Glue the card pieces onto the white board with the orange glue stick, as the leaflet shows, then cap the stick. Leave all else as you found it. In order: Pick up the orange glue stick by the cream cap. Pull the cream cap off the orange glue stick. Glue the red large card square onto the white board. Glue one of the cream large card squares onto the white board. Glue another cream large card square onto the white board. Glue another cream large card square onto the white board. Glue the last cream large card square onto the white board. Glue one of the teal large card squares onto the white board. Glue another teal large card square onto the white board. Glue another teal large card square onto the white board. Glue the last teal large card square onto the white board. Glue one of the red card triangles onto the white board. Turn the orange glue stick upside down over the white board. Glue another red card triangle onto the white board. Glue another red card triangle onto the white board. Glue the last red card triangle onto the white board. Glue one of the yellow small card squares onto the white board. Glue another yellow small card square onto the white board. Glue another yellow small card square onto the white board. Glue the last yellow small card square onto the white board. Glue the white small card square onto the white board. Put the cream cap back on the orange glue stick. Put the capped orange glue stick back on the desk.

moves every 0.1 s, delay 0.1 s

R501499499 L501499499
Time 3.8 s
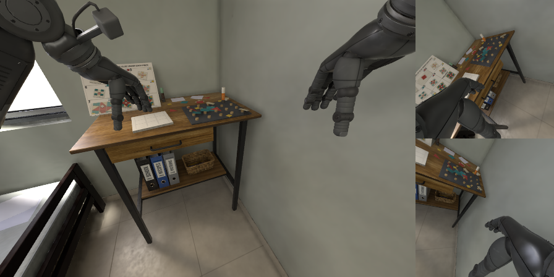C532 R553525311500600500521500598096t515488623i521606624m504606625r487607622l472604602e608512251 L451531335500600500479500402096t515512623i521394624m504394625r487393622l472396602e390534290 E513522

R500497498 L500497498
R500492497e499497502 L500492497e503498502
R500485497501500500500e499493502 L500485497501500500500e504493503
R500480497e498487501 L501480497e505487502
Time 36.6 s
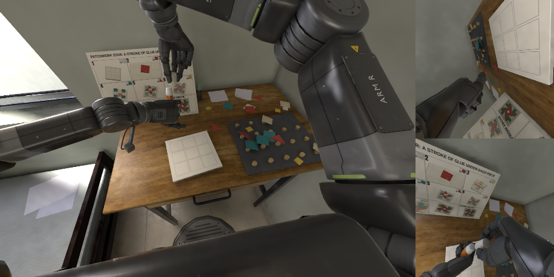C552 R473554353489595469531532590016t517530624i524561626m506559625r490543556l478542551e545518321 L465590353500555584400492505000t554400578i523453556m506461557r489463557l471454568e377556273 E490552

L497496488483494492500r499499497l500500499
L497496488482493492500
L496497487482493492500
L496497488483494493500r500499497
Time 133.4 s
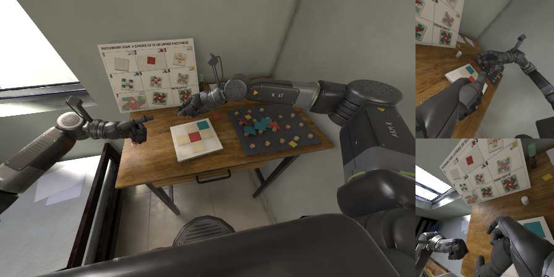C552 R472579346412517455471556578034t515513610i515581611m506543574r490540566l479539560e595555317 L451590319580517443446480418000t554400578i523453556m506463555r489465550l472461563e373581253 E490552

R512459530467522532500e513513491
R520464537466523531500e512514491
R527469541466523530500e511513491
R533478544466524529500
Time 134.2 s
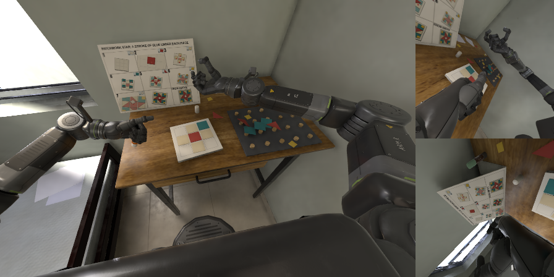C552 R492556381431439540450579535034t515513610i515581611m506543574r490540566l479539560e603564311 L451590319580517443446480418000t554400578i523453556m506463555r489465550l472461563e373581253 E490552

R530519528469517517500e500511497
R527524524470516515500e501509497
R528527521469515515500e500509497
R529530518468516514500e501508497
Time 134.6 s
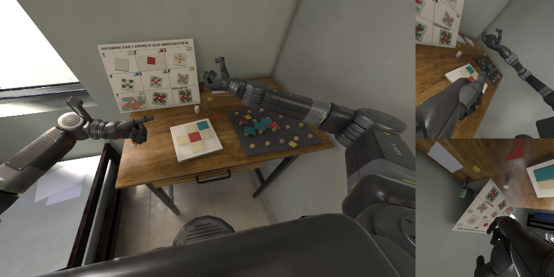C552 R505566394459452577437576514034t515513610i515581611m506543574r490540566l479539560e603568309 L451590319580517443446480418000t554400578i523453556m506463555r489465550l472461563e373581253 E490552

R534533517467517514500e503506496
R539535514466518514500e504503496
R544534510464520515500e506501495
R547534505463521515500e507499494
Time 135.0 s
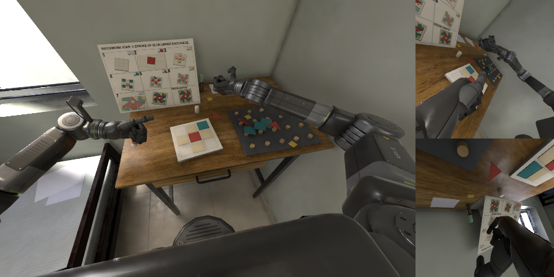C552 R518579401483482597426567499034t515513610i515581611m506543574r490540566l479539560e604570308 L451590319580517443446480418000t554400578i523453556m506463555r489465550l472461563e373581253 E490552

R548533498463522515500e508497494
R547529492463522515500e509496493
R544525485463521516500e509496493
R539520479465520516500
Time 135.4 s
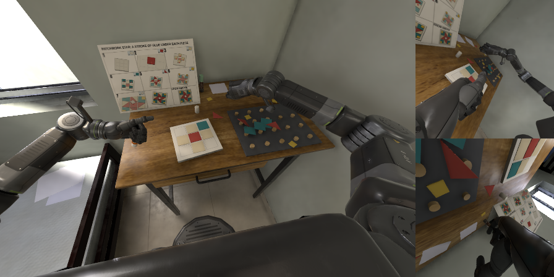C552 R541596400514540591411544494034t515513610i515581611m506543574r490540566l479539560e609569304 L451590319580517443446480418000t554400578i523453556m506463555r489465550l472461563e373581253 E490552

R533515474466519515500
R527509472468517514500
R522502471470515514500
R518498470472513514500
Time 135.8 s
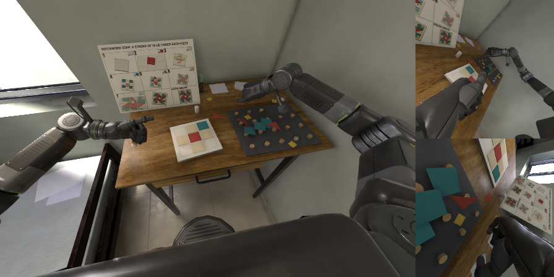C552 R553604389520579558403523502034t515513610i515581611m506543574r490540566l479539560e612567301 L451590319580517443446480418000t554400578i523453556m506463555r489465550l472461563e373581253 E490552

R514493470474511514500
R511490471476509513500
R508488473478507511500
R507487476481505510500
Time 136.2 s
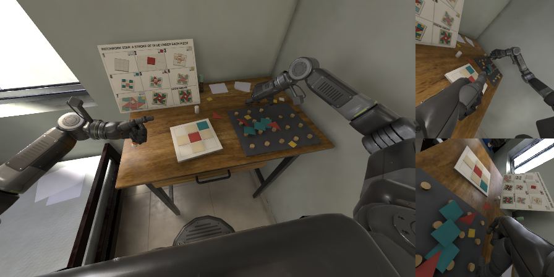C552 R559602376509596525401507511034t515513610i515581611m506543574r490540566l479539560e615565299 L451590319580517443446480418000t554400578i523453556m506463555r489465550l472461563e373581253 E490552

R506486478483504510500
R505486481486503508500
R504487484488502507500
R503488486490502506500
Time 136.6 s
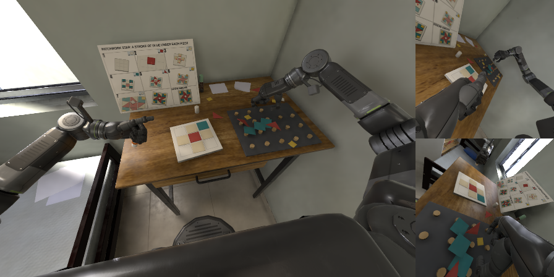C552 R560597367498600503401497515034t515513610i515581611m506543574r490540566l479539560e617564297 L451590319580517443446480418000t554400578i523453556m506463555r489465550l472461563e373581253 E490552

R502491489492501505500
R501493492495501503500
R501495495497500502500
hold
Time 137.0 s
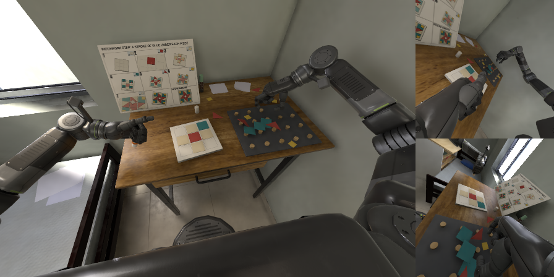C552 R561594363492599493402493517034t515513610i515581611m506543574r490540566l479539560e617564296 L451590319580517443446480418000t554400578i523453556m506463555r489465550l472461563e373581253 E490552

R500498498500500500500
hold
hold
hold
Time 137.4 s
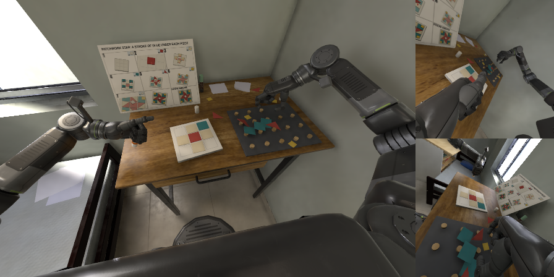C552 R561593363491599492402493517034t515513610i515581611m506543574r490540566l479539560e618563296 L451590319580517443446480418000t554400578i523453556m506463555r489465550l472461563e373581253 E490552

hold
hold
R499498499
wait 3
R499514497 L519499501501500499500
R498528496 L538500503501501498500
R498537496 L551500504502502495500
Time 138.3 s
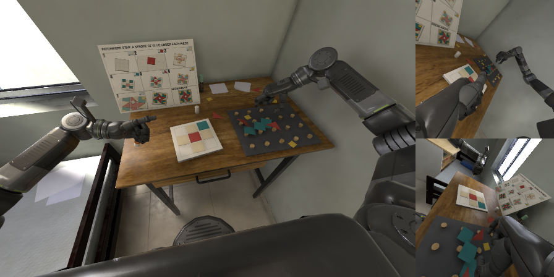C552 R561597363491599492402493517034t515513610i515581611m506543574r490540566l479539560e618564296 L456590320580516443446481418000t554400578i523453556m506463555r489465550l472461563e374582254 E490552

R498534497 L552499505503502494500
R499522498 L552500504503502493500
R499508498500500500500 L552499504503502493500
L551499504503502492500e529518524
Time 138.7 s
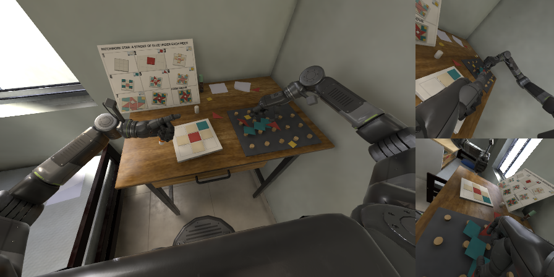C552 R560609362491599492402493517034t515513610i515581611m506543574r490540566l479539560e618568294 L479590322579511440441489420000t554400578i523453556m506463555r489465550l472461563e385592265 E490552

L551498504504502492500
L551499505504502492500
L551500505503503492500
L551502505503503491500
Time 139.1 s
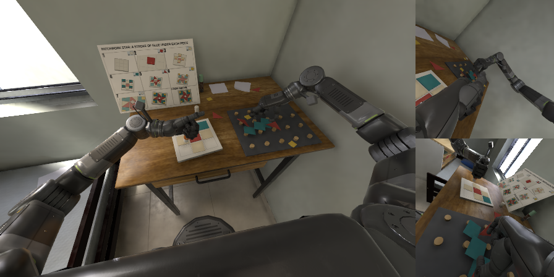C552 R560608362491599492402493518034t515513610i515581611m506543574r490540566l479539560e618568294 L500590324578505437437500422000t554400578i523453556m506463555r489465550l472461563e400599274 E490552

L549504504504503491500e544517517
L541508503504503491500e541516512
L530510502503502492500e536514507
L517507501502501494500
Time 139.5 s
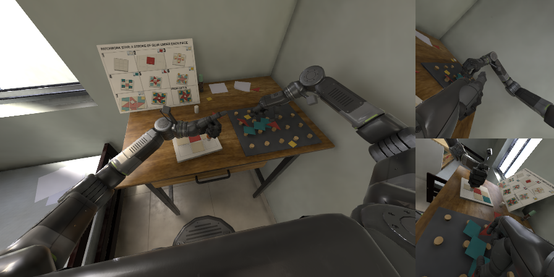C552 R560608362491599492402493518034t515513610i515581611m506543574r490540566l479539560e617568294 L515592326575499434434510425000t554400578i523453556m506463555r489465550l472461563e412604279 E490552

hold
hold
hold
hold
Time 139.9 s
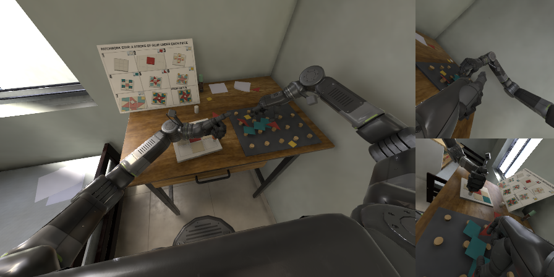C552 R560608362491599492402493518034t515513610i515581611m506543574r490540566l479539560e617568294 L518593326575497433434514426000t554400578i523453556m506463555r489465550l472461563e419607279 E490552

hold
L498499499
L497499499
hold
hold
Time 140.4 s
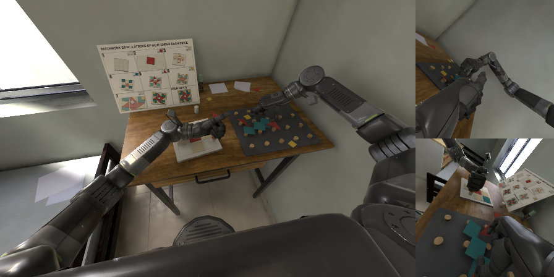C552 R560608362491599492402493518034t515513610i515581611m506543574r490540566l479539560e617568294 L518593326575497434434514426000t554400578i523453556m506463555r489465550l472461563e418607279 E490552

hold
R499510500
R499520500
R498522499
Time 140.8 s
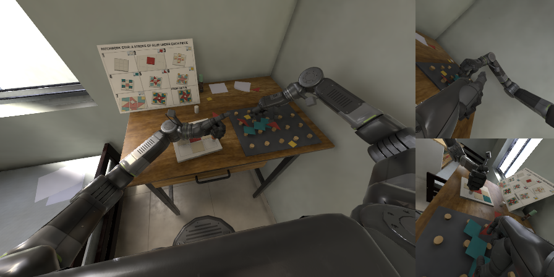C552 R560612362491599492402493518034t515513610i515581611m506543574r490540566l479539560e617570294 L518593326575497433434514426000t554400578i523453556m506463555r489465550l472461563e418607279 E490552

R498517498
R498510498
R499506498 L499500498
L499503497
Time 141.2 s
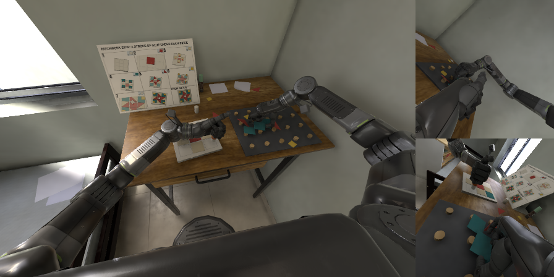C552 R559618362491599492402493518034t515513610i515581611m506543574r490540566l479539560e617572294 L518593326575497433434514426000t554400578i523453556m506463555r489465550l472461563e418607279 E490552

R499500498t501503497i501498496 L499507497
R499500498t501505496i501495496 L499507498
R499501499 L499505498
R499500499t500504499i500496500 L496502497
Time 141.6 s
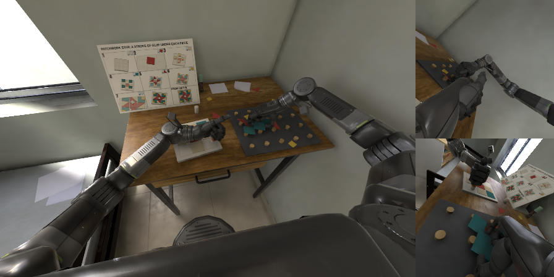C552 R559619362491599492402493518028t516517607i516577607m506543574r490540566l479539560e617572294 L518596326575497433434514426000t554400578i523453556m506463555r489465550l472461563e419608278 E490552

Rt500503500i500499500 L492501496
Ri501497500r500500499l500500499 L489501496500500500500
Rt500504499i501496498m500500497r500500497l500500497 L488501496
R499496499 L489501496
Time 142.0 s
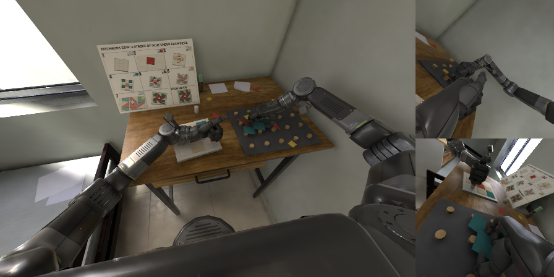C552 R559619362491599492402493518027t516517607i516577608m506543573r491540565l479539559e616572294 L515596325574498433434515426000t554400578i523453556m506463555r489465551l472461563e416608277 E490552

R499491499t500505499i500495499m500500497r500500497 L489501496
R499484499m500500497r500500497l501501498e502492501 L489501496
R499482499 L489501495
R499486499t500504499m500500497r500500497l501501498 L492501496
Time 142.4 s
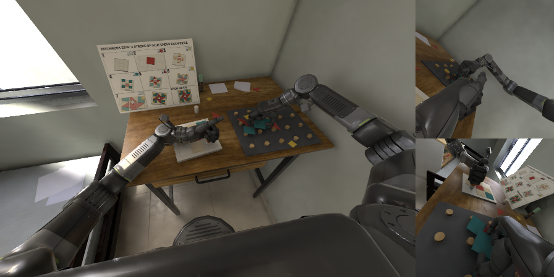C552 R559614362491599492402493518027t516518607i516577608m506543569r491540561l479540556e617570294 L511596324574498433434515426000t554400578i523453556m506463555r489465551l472461563e414608275 E490552

Rm500500497l500500498
hold
Rm500501498r499501498l500500498
hold
hold
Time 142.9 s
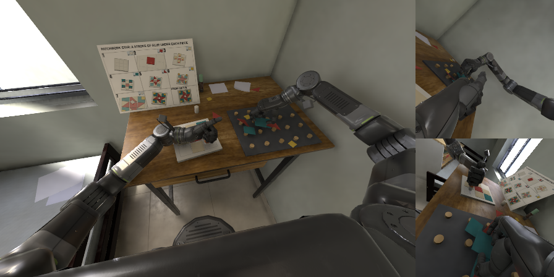C552 R559613362491599492402493518028t516518607i516577608m506544566r490540559l479540553e617569294 L510596323574498433434515426000t554400578i523453556m506463555r489465551l472461563e413608275 E490552

hold
R498499499m500500499r500502499l500501499
hold
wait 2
R492493496500505500500 L497495499
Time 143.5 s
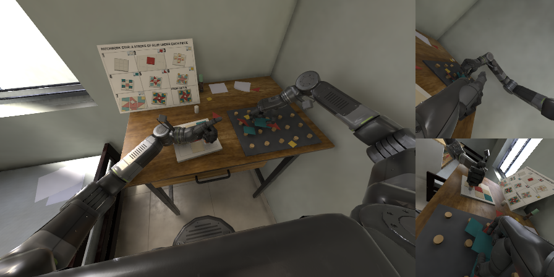C552 R559613362491599492402493518028t516518607i516577608m506544565r490542557l478542552e617569294 L510596323574498433434515426000t554400578i523453556m506463555r489465550l472461563e413608275 E490552

R486488494500510499500 L494489498
R479487492500514498500 L485483497498499504500e479487501
R475490491500516498500 L473483496497497508500e466480498
R470492489500518498500 L458487496496496511500e457476491
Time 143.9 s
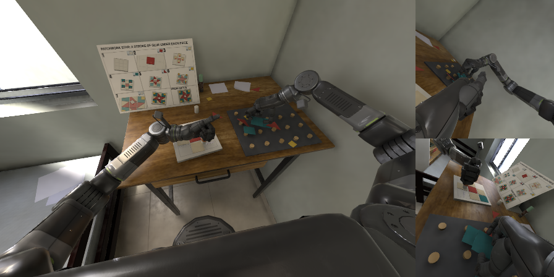C552 R552609359492599493406495534028t516518607i516577608m506544565r490542557l478542552e619567292 L505591323576501435435509425000t554400578i523453556m506463555r489465550l472461563e405604274 E490552

R466493487500518498500 L448493495495496511500e455476484
R463495487500518499500 L443496495495496511500e457476480
R460497486500518499500 L442497495496496510500e461476478
R459498486500519498500 L442498495496497509500e465476477
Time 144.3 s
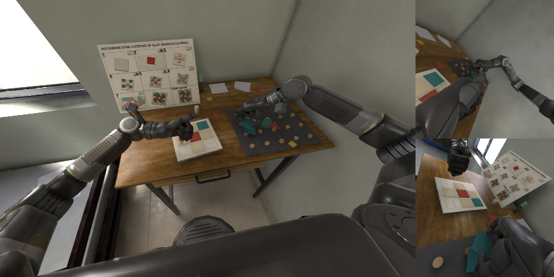C552 R538607355493600495418497557028t516518607i516577608m506544565r490542557l478542552e619567293 L484590322579508439440494421000t554400578i523453556m506463555r489465550l472461563e388594267 E490552

R459498485500519498500 L443499495496498509500
R459499485500518499500 L443499495497498509500
R460501485500518499500 L444498496497497509500
R462502487500518499500 L451498496498498507500
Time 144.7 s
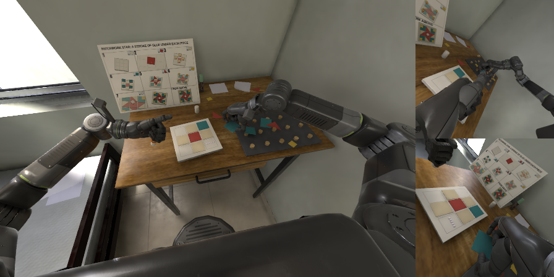C552 R522608349494600496434499575028t516518607i516577608m506544565r490542557l478542552e612570301 L461590320580515442445483419000t554400578i523453556m506463555r489465550l472461563e377585257 E490552

R464503488500519499500 L460498496498499504500
R469504489500519499500 L477498497
R473506490500518499500
R478509491500516499500 L500499499
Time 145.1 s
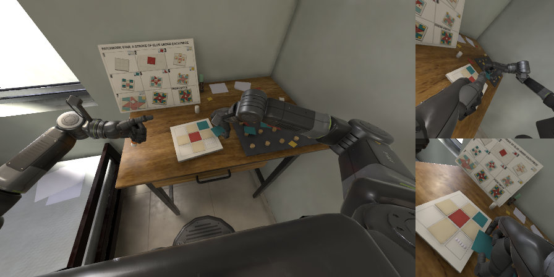C552 R510609346495600497453500588028t516518607i516577608m506544565r490542557l478542552e603575308 L450589319580517443446479418000t554400578i523453556m506463555r488465550l472461563e374582253 E490552

R483510493501513499500
R491507496501508499500e486505507
hold
hold
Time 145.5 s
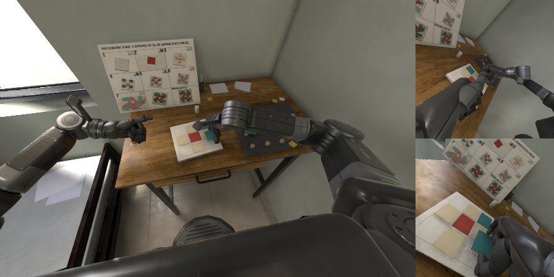C552 R504613344496600499467500595028t516518607i516577608m506544565r490542557l478542552e593579313 L450589319580517443446479418000t554400578i523453556m506463555r489465550l472461563e374582253 E490552

hold
hold
R501499499
R503500499 L502499500
L503499500
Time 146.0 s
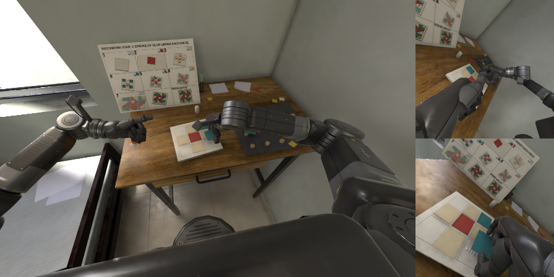C552 R504613344496600499467500594028t516518607i516577608m506544565r490542557l478542552e592579313 L450589319580517443446479418000t554400578i523453556m506463555r489465550l472461563e374582253 E490552

hold
hold
hold
R499504492499500505500
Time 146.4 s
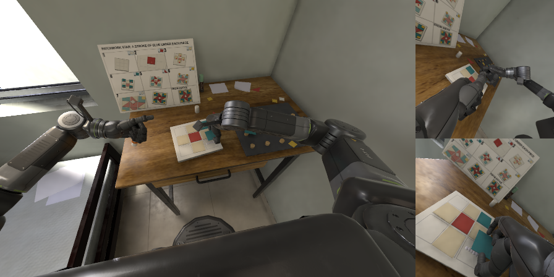C552 R505613344496600499467500594028t516518607i516577608m506544565r490542557l478542552e593579312 L451589319580517443446479418000t554400578i523453556m506463555r489465550l472461563e374582253 E490552

R498509484498500509500
R498512482498500508500
R499511486
R499509492
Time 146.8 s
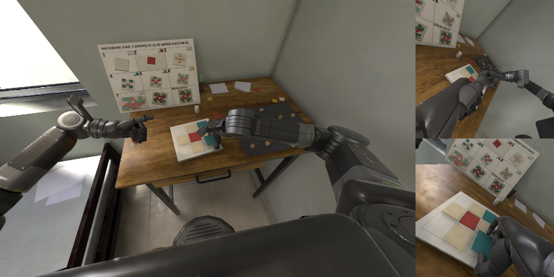C552 R503616339487599497467499594028t516518607i516577608m506544565r490542557l478542552e596582309 L451589319580517443446479418000t554400578i523453556m506463555r489465550l472461563e374582253 E490552

R499507497
R500504499
Rt500503499i501496498
R501498499t500501500i500499500
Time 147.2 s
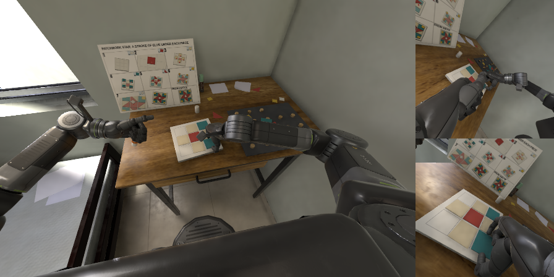C552 R503619337487599496467499594028t516518607i516577608m506544565r490542557l478542552e596584308 L451590320580517443446479418000t554400578i523453556m506463555r489465550l472461563e374582253 E490552

R501497499t500499500i500501500
R501496499i500502500
R501496500t500501499i500499499m500499510r500498509l501497508
R500497500t500504499i501495499m500499508r500498507l501498507
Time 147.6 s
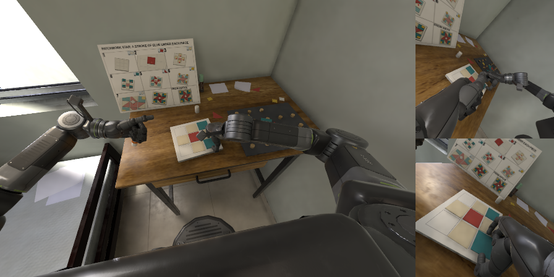C552 R503618337487599496467499594029t517517607i516578608m506544566r490542559l479541553e596584308 L451589320580517443446479418000t554400578i523453556m506463555r489465550l472461563e374582253 E490552

Rt500503500i500498500m500500508r500499508l500498507
Rt501507500i501495500r500500503l500500502
Rt501509500i500495500
R500502499
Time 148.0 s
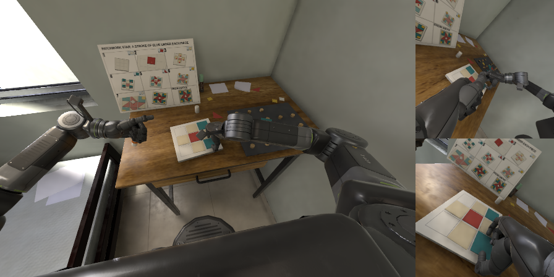C552 R503618338487599496467499594019t517524606i517572607m506543574r490540566l479539560e596584308 L451589320580517443446479418000t554400578i523453556m506463555r489465550l472461563e374582253 E490552

R500505499i500495500
R501505499t500499500i501495500
hold
Rt500499501
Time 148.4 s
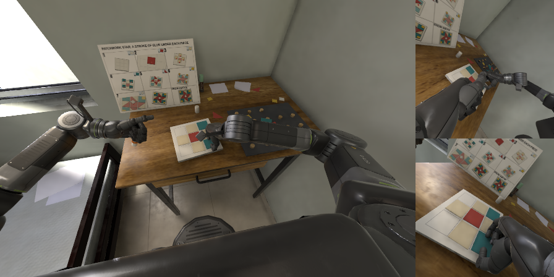C552 R503619338487599497467499594011t518528605i518566607m506544574r490540566l479539560e596584308 L451589320580517443446479418000t554400578i523453556m506463555r489465550l472461563e374582254 E490552

Rt500497501
Rt500501500i500497499m500500498r500500498l500500498
R501496498i500496499m500500497r500500497 L511499499501500499500
R501487498t499502500m500500497l501500497 L528500498502500497500e505506506
R504478501500501500500t499500500i500499500l501500499 L543500498504500494500e510512510
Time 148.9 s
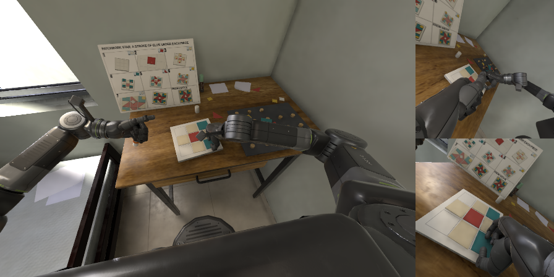C552 R503618338487599496467499594009t518529605i518562606m506544571r490540564l479539557e596584309 L455590319580516443445481418000t554400578i523453556m506463555r489465550l472461563e375584254 E490552

R510474504499504500500t499493503i499507503m500500501r500500501l501500500 L549499498505500491500
R521474508497507500500t498487504i497516504m500500502r500500502l500500502 L551499498505500490500
R533476513496510500500t498485504i497517504e521480494 L551499498505499489500
R543481517495511500500m500500502r500500502 L550500498505499489500
